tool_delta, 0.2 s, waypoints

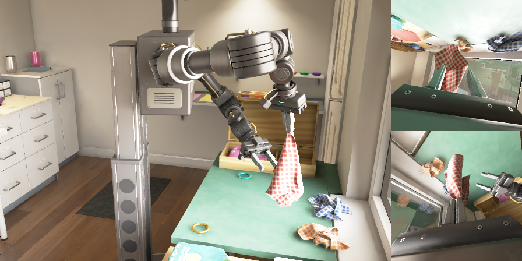R 303 372 1196, 23 94 25, -73 0 68, 2. L 273 570 1344, 39 42 -82, 91 -1 42, 50. Base. Camera 742, 0 31 95, 100 -1 0

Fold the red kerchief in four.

R501494500504500512502 L501504502496496498500 B500500500
